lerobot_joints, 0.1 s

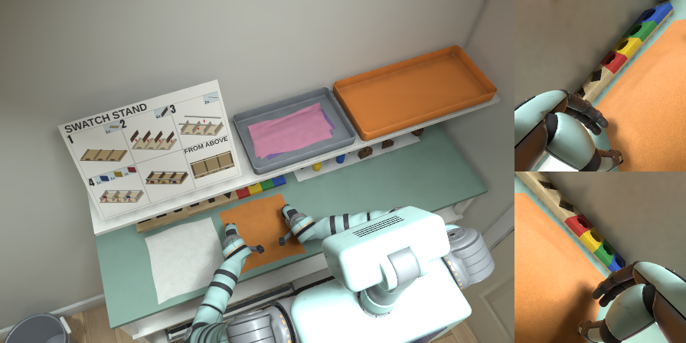R joints 39 14 -73 74 15 -76 109, 457 -12 43, 14 0 -99, 99 -2 14, 30, tips 13 18 105, 18 61 105, 3 61 105. L joints 15 29 -41 89 10 -56 69, 460 187 43, 14 0 -99, -99 3 -14, 31, tips 13 -18 104, 17 -61 105, 3 -61 105. Torso joints 393. Base. Camera -153 259 1449, 51 -15 -85, -34 -94 -4
{"right_j1.pos": 38.6, "right_j2.pos": 14.3, "right_j3.pos": -72.9, "right_j4.pos": 74.4, "right_j5.pos": 15.3, "right_j6.pos": -75.7, "right_j7.pos": 108.6, "right_grip.pos": 38, "right_thumb_x.pos": 12.6, "right_thumb_y.pos": 18.0, "right_thumb_z.pos": 104.6, "right_index_x.pos": 17.9, "right_index_y.pos": 60.9, "right_index_z.pos": 105.1, "right_middle_x.pos": 3.4, "right_middle_y.pos": 61.0, "right_middle_z.pos": 105.3, "left_j1.pos": 14.9, "left_j2.pos": 29.2, "left_j3.pos": -41.4, "left_j4.pos": 88.7, "left_j5.pos": 10.4, "left_j6.pos": -56.4, "left_j7.pos": 69.3, "left_grip.pos": 38, "left_thumb_x.pos": 12.8, "left_thumb_y.pos": -17.8, "left_thumb_z.pos": 104.3, "left_index_x.pos": 17.4, "left_index_y.pos": -61.2, "left_index_z.pos": 105.4, "left_middle_x.pos": 3.4, "left_middle_y.pos": -61.1, "left_middle_z.pos": 105.0, "t1.pos": 392.8, "forward.pos": 0.0, "left.pos": 0.0, "turn_left.pos": 0.0}

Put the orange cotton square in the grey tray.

{"right_j1.pos": 38.5, "right_j2.pos": 14.2, "right_j3.pos": -73.2, "right_j4.pos": 73.5, "right_j5.pos": 14.6, "right_j6.pos": -74.8, "right_j7.pos": 108.8, "right_grip.pos": 37, "right_thumb_x.pos": 12.7, "right_thumb_y.pos": 18.0, "right_thumb_z.pos": 104.6, "right_index_x.pos": 17.9, "right_index_y.pos": 61.0, "right_index_z.pos": 105.1, "right_middle_x.pos": 3.4, "right_middle_y.pos": 60.7, "right_middle_z.pos": 105.3, "left_j1.pos": 14.9, "left_j2.pos": 28.6, "left_j3.pos": -41.6, "left_j4.pos": 87.6, "left_j5.pos": 9.6, "left_j6.pos": -55.6, "left_j7.pos": 69.4, "left_grip.pos": 38, "left_thumb_x.pos": 12.9, "left_thumb_y.pos": -17.6, "left_thumb_z.pos": 104.3, "left_index_x.pos": 17.4, "left_index_y.pos": -61.3, "left_index_z.pos": 105.4, "left_middle_x.pos": 3.5, "left_middle_y.pos": -61.2, "left_middle_z.pos": 104.9, "t1.pos": 392.8, "forward.pos": 0.0, "left.pos": -0.1, "turn_left.pos": 0.0}
